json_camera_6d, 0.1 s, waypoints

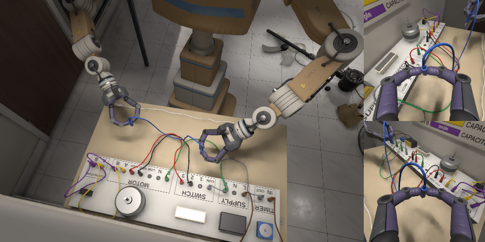R -184 11 823, 48 87 9, -83 49 -28, 7, tips 0 -13 131, 0 10 130. L 63 104 763, -77 48 42, -27 -84 46, 7, tips 0 12 130, 0 -11 131. Base. Camera 890, -4 -45 -89
{"right": {"position": [-0.184, 0.011, 0.823], "rotation": [0.293, -0.059, -0.954, -0.827, 0.485, -0.284], "gripper": 0.007, "thumb": [0.000, -0.013, 0.131], "index": [0.000, 0.010, 0.130]}, "left": {"position": [0.063, 0.104, 0.763], "rotation": [-0.577, -0.244, -0.779, -0.270, -0.843, 0.464], "gripper": 0.007, "thumb": [0.000, 0.012, 0.130], "index": [0.000, -0.011, 0.131]}, "base": [0.000, 0.000, 0.000]}

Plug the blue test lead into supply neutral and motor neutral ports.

{"right": {"position": [-0.185, 0.011, 0.823], "rotation": [0.295, -0.051, -0.954, -0.827, 0.488, -0.281], "gripper": 0.000, "thumb": [0.000, -0.003, 0.125], "index": [0.000, -0.005, 0.122]}, "left": {"position": [0.063, 0.104, 0.763], "rotation": [-0.578, -0.248, -0.778, -0.263, -0.845, 0.465], "gripper": 0.000, "thumb": [0.000, 0.003, 0.124], "index": [0.000, 0.004, 0.123]}, "base": [0.028, 0.006, 0.065]}
